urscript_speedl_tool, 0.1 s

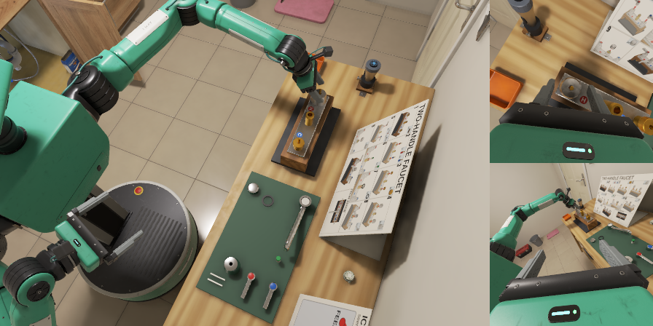R -337 757 248, 61 35 71, 68 23 -69, 110. L 179 996 752, 50 86 -6, -13 0 -99, 66. Base. Camera 1937, -7 90 44, 100 7 0

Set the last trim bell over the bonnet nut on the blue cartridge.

speedl(in_tool([0.000, 0.000, 0.000, 0.00, 0.00, 0.00]), a=5) # right
rq_move(0) # right
speedl(in_tool([0.086, 0.027, -0.173, 0.00, 0.00, 0.00]), a=5) # left
rq_move(103) # left
set_base([0.000, 0.000, 0.00])
